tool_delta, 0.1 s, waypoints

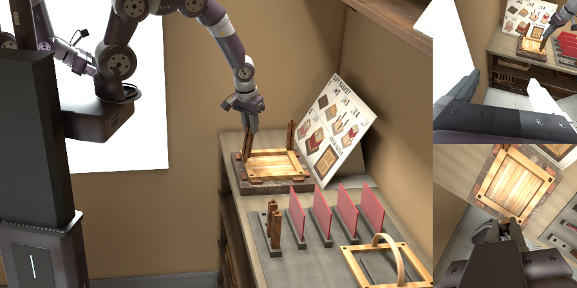R 118 724 1541, 15 98 16, 76 -1 -65, 21. L -367 592 1689, 82 54 18, 21 1 -98, 94. Base. Camera 1762, 0 45 89, 100 0 0

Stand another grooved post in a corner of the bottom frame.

R538453508516514447479 L500501500500500500500 B500500500
